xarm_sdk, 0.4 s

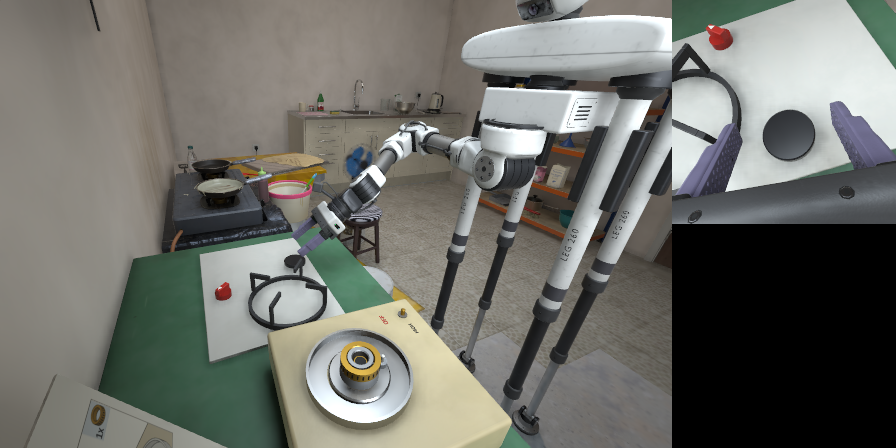R 684 -214 74, 77 -14 -62, -18 -98 1, 78. Base. Camera 937 440 471, -43 -79 -44, -88 47 3
arm.set_servo_cartesian([684.3, -214.2, 74.0, 179.1, -51.5, -9.5])
arm.set_gripper_position(605)
base.move(0.0, 0.0, 0.0)

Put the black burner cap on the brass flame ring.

arm.set_servo_cartesian([693.6, -214.8, 52.9, 179.1, -51.5, -9.4])
base.move(-0.1, 0.1, 0.0)
